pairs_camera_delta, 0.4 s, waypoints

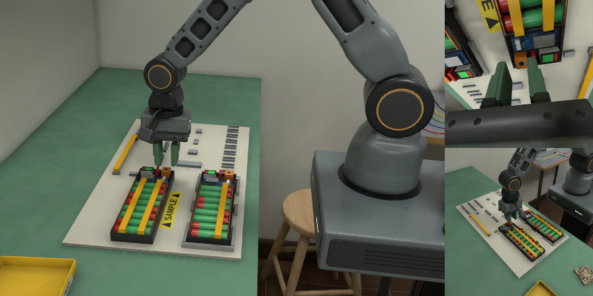R -118 19 1031, -4 90 44, -100 -7 6, 23. Base. Camera 559, 5 -89 -45

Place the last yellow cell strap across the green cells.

position x=-98 y=-46 z=+94 rotation rx=+0.5 ry=+0.0 rz=+0.1 | base forward=+0 left=+0 turn_left=+0.0
